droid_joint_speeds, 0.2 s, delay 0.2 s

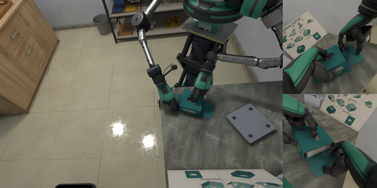R joints 54 22 -81 78 80 -40 -5, 436 80 18, -24 21 -95, 57 82 3, 50, tips 18 16 124, 24 81 125, 7 83 124, -10 41 64, -21 39 58. L joints 25 56 -74 132 -11 -83 102, 354 154 52, 24 -5 -97, -92 -35 -20, 41, tips 16 -21 124, 24 -77 126, 7 -77 125, -9 -41 59, -22 -41 54. Torso joints 416. Base. Camera 854 318 834, -35 -43 -83, -65 75 -12

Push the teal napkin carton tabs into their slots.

[0.00, 0.00, 0.00, 0.00, 0.00, 0.00, 0.00, 0.43, 0.000, 0.000, 0.000, 0.000, 0.000, 0.000, 0.000, 0.000, 0.000, 0.000, 0.000, 0.000, 0.000, 0.000, 0.000, -0.02, 0.00, -0.01, -0.05, -0.07, 0.04, 0.04, 0.74, 0.000, 0.000, 0.000, 0.000, 0.000, 0.000, 0.000, 0.000, 0.000, 0.000, 0.000, 0.000, 0.000, 0.000, 0.000, 0.000, 0.000, 0.000, 0.00]
